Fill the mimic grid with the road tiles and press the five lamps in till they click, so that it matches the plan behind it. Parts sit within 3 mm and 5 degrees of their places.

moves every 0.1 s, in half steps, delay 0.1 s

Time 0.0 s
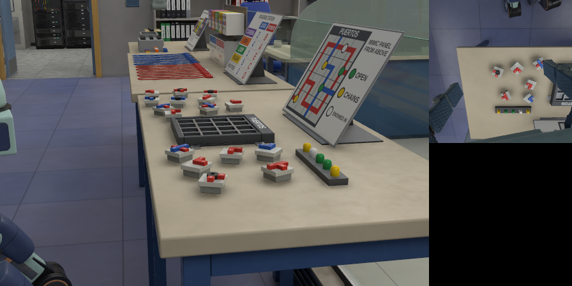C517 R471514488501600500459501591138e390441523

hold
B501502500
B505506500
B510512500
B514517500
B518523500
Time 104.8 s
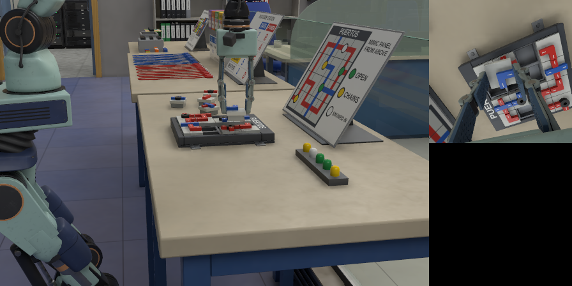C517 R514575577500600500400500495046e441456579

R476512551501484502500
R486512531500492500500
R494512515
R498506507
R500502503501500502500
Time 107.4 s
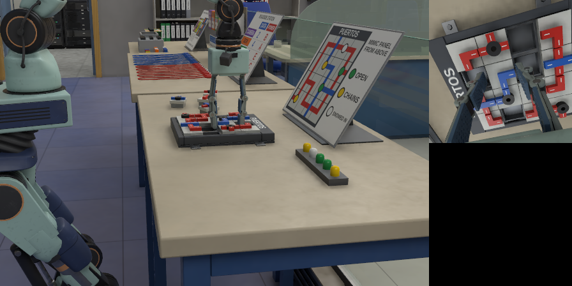C517 R511587587500600500401500484056e445459583

R498480501
R494466515500494500500
R485458536500486500500
R473466563500476500494
R464482588500464500500
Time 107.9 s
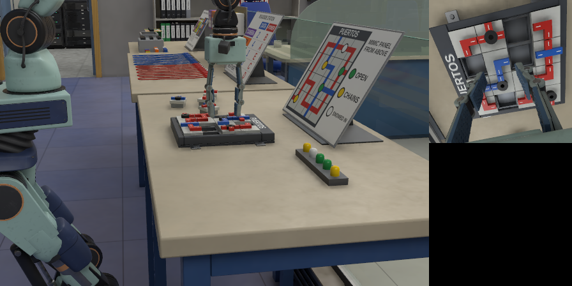C517 R508579593500600500403500477056e440456584

R459494604500458500500
R457498605500460500500
R458500607500460500500
R457500608501458502500
R457500608501458502500e493502538
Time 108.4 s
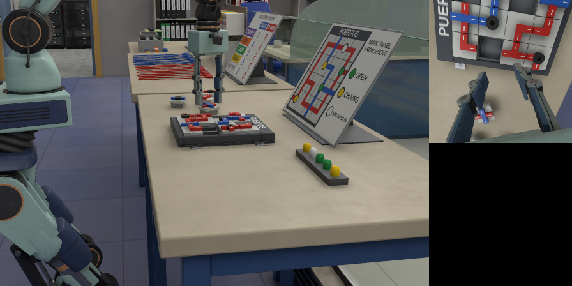C517 R497578622501600500419500442050e435453592

R457500605500458500500e493504540
R457500608500458500500e499508538
R457500605503460500500e502510536
R457500605503458500500
R457500608501458502500
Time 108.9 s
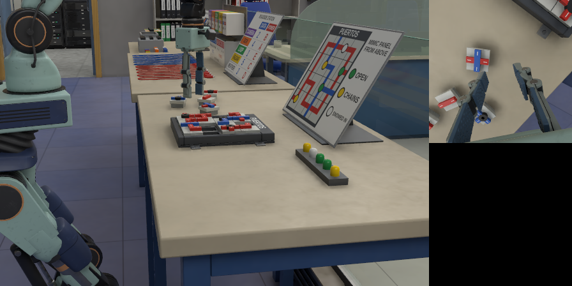C517 R486578651500600500448500415050e434454602

R459500604500460500500
R461504597500464500500
R467506583503470500500
R474510565503476500500
R481512545503486500500
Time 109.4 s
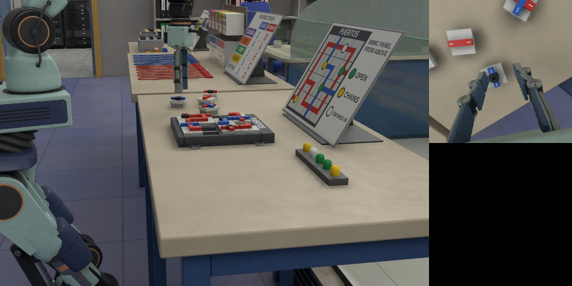C517 R476579678500600500479500402050e437460614

R489514526502492499500
R497510512
hold
hold
hold
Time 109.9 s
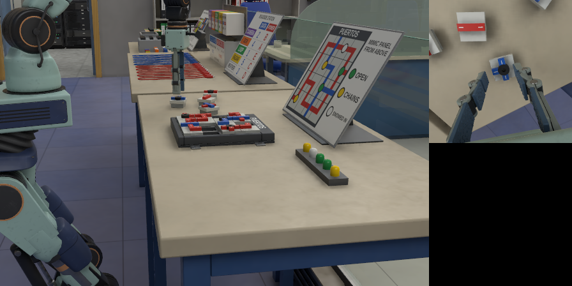C517 R474581683501600500485500401050e438463619

R500508500
R498516501
R498520501500500503500
R499520498
R502514499
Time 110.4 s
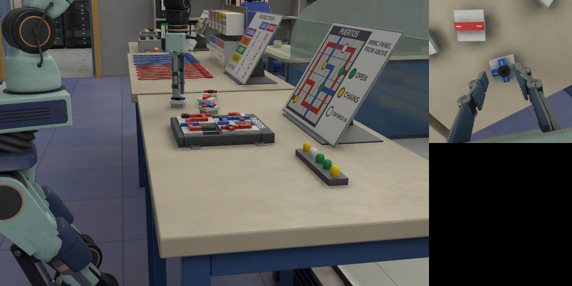C517 R474585683499600500485500401050e439464619

R500508500500500500473
hold
hold
hold
hold
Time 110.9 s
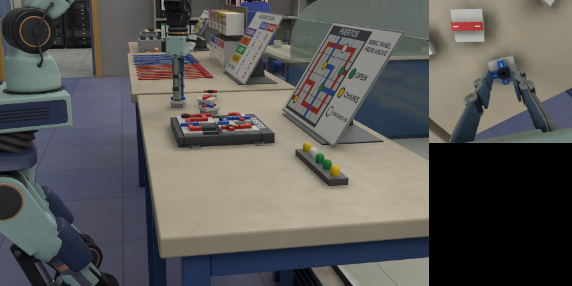C517 R474586683499600500485500401034e440465620

hold
R500498500
R500486500500502500500
R500472497500506500500
R504450485499526498500
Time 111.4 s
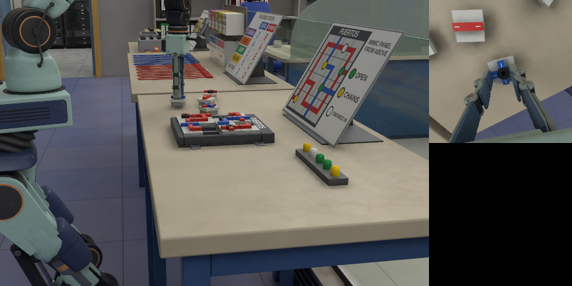C517 R474584683499600500483500401033e439465620

R509436468499550498500
R514446446500562500500
R522468426498568501500
R523486415498570501500
R523496412498570501500
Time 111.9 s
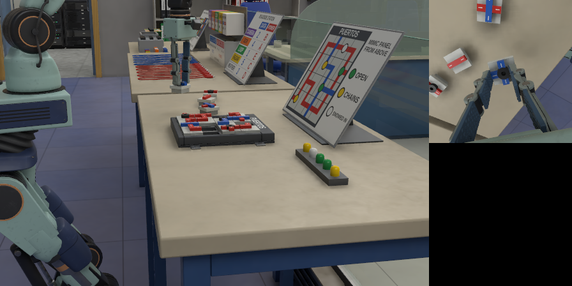C517 R477572669500600501437501423033e431456612

R523500412498570501500
R523500412500572500500
R523500412499570498500
R523500412497570500500
R523500412498570501500
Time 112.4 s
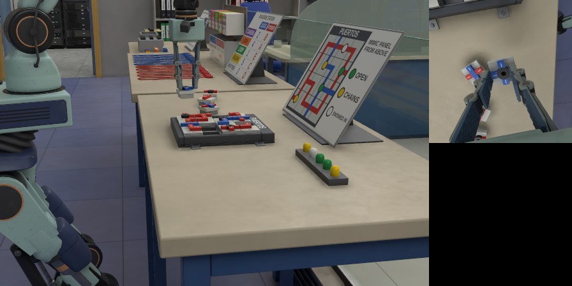C517 R483572645501600501402501479033e426450603

R523500412498570501500
R525500411497570500500
R525500413497570500500
R523500415498570501500
R523500412500570500500
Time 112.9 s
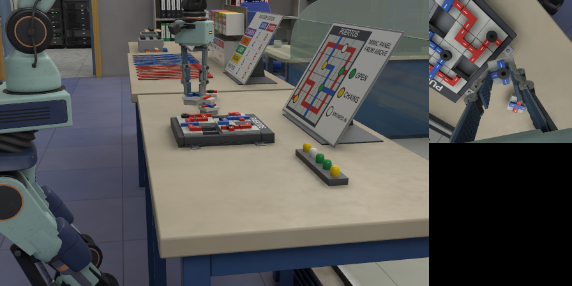C517 R489572620500600500411500546033e424448597

R523500412499570498500
R523500412497570500500
R523502415498568501500
R523504417500564500500
R522506426499554498500
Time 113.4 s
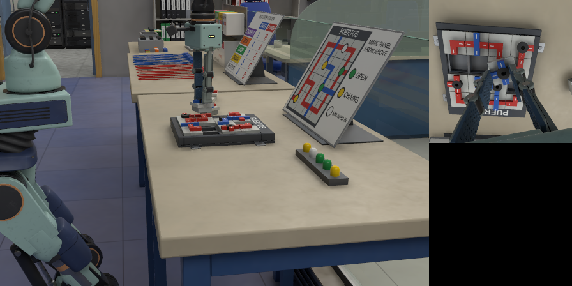C517 R495572596500600500459500591033e426448592

R516510442497540500500
R509514463498522501500
R504512482500508500500
R501506492499504498500
R500502497
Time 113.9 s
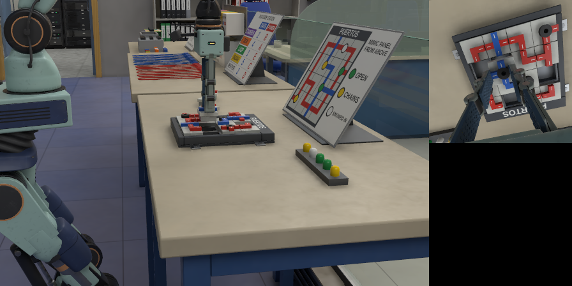C517 R498575584500600500484500599033e430450590

hold
hold
R501508502
R503516500501498502500
R503520500
R502522499
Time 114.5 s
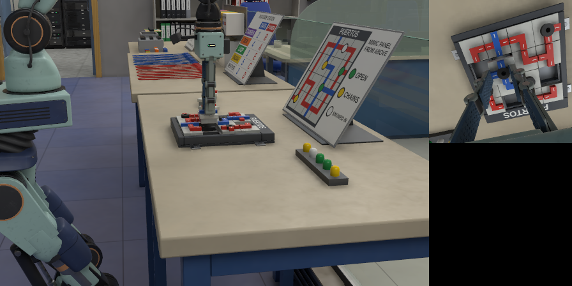C517 R499577584500600500484500599033e431451591

R500524500
R501522502e512508509
R500518500e509506508
R500518500
R500512500
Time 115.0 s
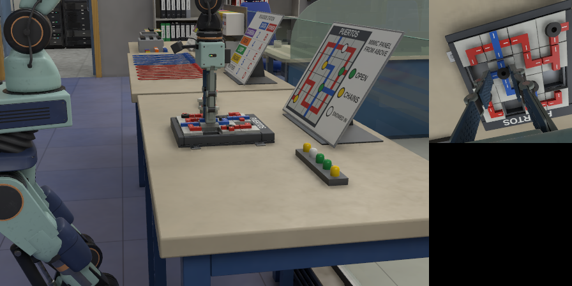C517 R499583584500600500483500599033e435453592

R502506499
hold
hold
R502502499500500500510
hold
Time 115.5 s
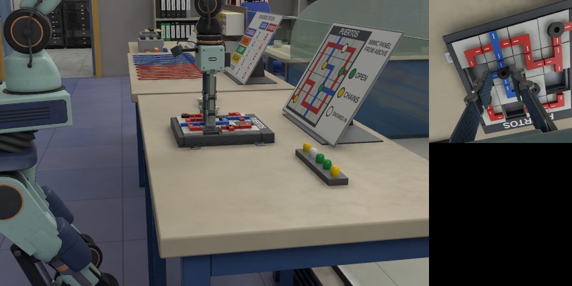C517 R499584584500600500483500599033e436453592

hold
hold
R498492501
R500480503
R499472518500496500500
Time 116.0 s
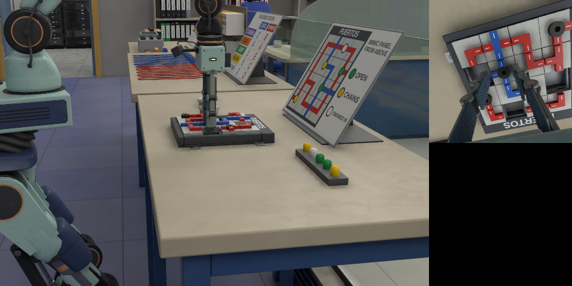C517 R499584584500600500483500599043e436453592

R498474547500488500500
R497482575500480500495
R497490598500474500500
R496498611500468500500
R496500614500466500500
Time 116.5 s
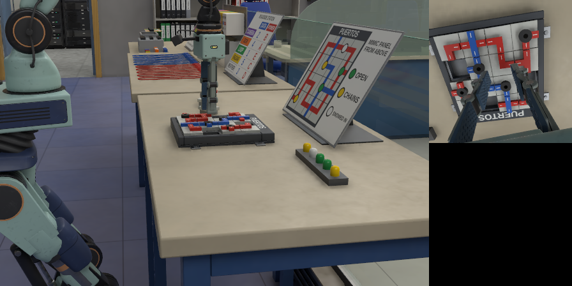C517 R499578600500600500470500595038e431451596

R494500615500466500500
R496500614500466500500
R496502614502468499500
R496500614503468500500
R494500615501466502500
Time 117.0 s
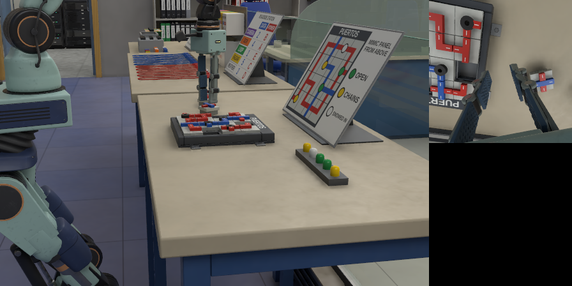C517 R498578631500600499441501581038e433455606

R496500614500466500500
R496500614502466499500
R497500615502466499500
R497502608502468499500
R496504601503470500500
